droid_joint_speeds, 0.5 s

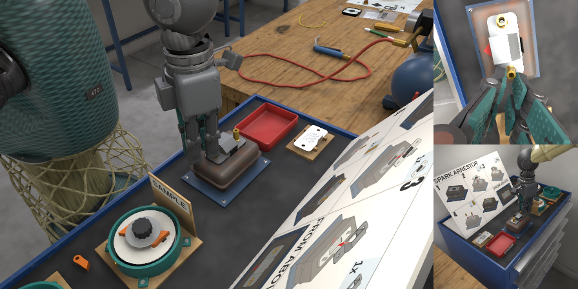R joints 163 4 6 107 -6 -56 138, 677 -199 92, 1 0 -100, 76 -65 1, 11. Torso joints 484. Camera 894 -516 438, -38 64 -67, 88 47 -5

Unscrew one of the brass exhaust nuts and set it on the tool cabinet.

[-0.16, 0.45, 0.41, -0.10, -0.63, -0.17, -1.44, 1.00, -0.001]
